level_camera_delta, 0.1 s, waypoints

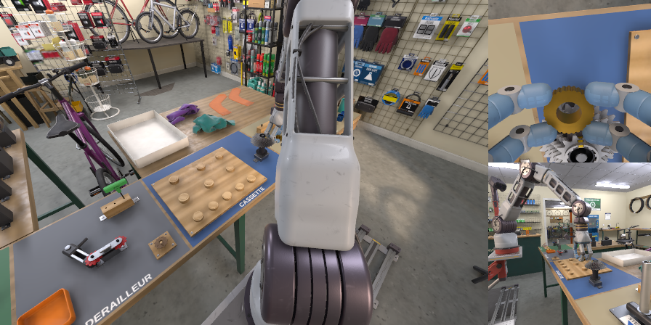R 151 491 705, 0 100 -1, -77 0 -64, 24, tips 18 -21 130, 18 20 130, -18 18 130, -18 -19 130. Base. Camera 631, 0 67 75, 100 0 0

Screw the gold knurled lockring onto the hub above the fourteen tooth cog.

R450490540500444500485t500505498i500489495m500491496r500511495 B500500500
